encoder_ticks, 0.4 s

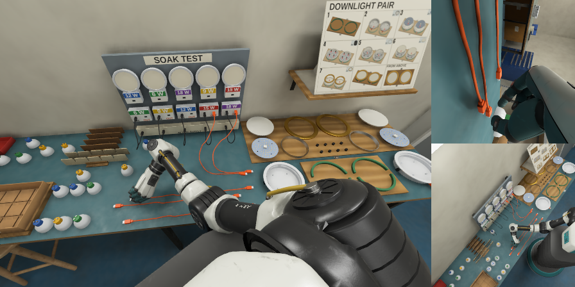R joints 30 -8 61 57 -99 -162, 487 42 39, 40 73 -56, -88 48 0, 6, tips 15 31 124, 16 61 125, 6 43 74, -10 40 66, -22 39 59. Torso joints 438. Base. Head -36 50. Camera 55 -48 717, 52 -38 -77, -59 -81 0
2387,1960,2742,2692,919,209,6,15,31,124,16,61,125,6,43,74,-10,40,66,-22,39,59,438,0,0,2048,1638,2614

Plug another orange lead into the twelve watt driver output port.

2419,1966,2624,2689,968,136,9,15,29,125,16,64,126,6,43,75,-10,40,67,-21,39,60,438,0,0,2048,1638,2614
